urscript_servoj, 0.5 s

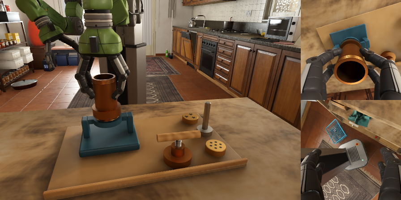R joints -18 -57 74 100 96 -153 119, 267 -5 156, -18 43 -88, 89 -31 -33, 126, tips 18 -74 147, 18 74 147, -18 74 147, -18 -74 147. L joints 26 -7 83 33 55 -142 -36, 498 403 156, -1 -1 -100, -41 91 0, 36, tips 20 26 147, 18 -27 146, -18 -28 146, -18 28 147. Torso joints 750. Base. Camera 849 721 328, -81 -44 -39, -48 88 0
servoj([-0.3197, -0.9952, 1.2900, 1.7434, 1.6688, -2.6715, 2.0731]) # right
rq_move(0) # right
set_thumb([0.018, -0.074, 0.147]) # right
set_index([0.018, 0.074, 0.147]) # right
set_middle([-0.018, 0.074, 0.147]) # right
set_ring([-0.018, -0.074, 0.147]) # right
servoj([0.4484, -0.1151, 1.4515, 0.5819, 0.9622, -2.4706, -0.6319]) # left
rq_move(182) # left
set_thumb([0.020, 0.026, 0.147]) # left
set_index([0.018, -0.027, 0.146]) # left
set_middle([-0.018, -0.028, 0.146]) # left
set_ring([-0.018, 0.028, 0.147]) # left
set_torso([0.750])
set_base([0.000, 0.000, 0.0000])

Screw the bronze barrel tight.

servoj([-0.3164, -0.9937, 1.2856, 1.7444, 1.6686, -2.6706, 2.0688]) # right
servoj([0.4462, -0.0549, 1.2925, 0.7685, 1.0958, -2.6469, -1.6403]) # left
rq_move(210) # left
set_thumb([0.019, 0.016, 0.143]) # left
set_index([0.018, -0.015, 0.143]) # left
set_middle([-0.018, -0.015, 0.142]) # left
set_ring([-0.018, 0.015, 0.143]) # left
set_base([0.000, 0.000, -0.0005])
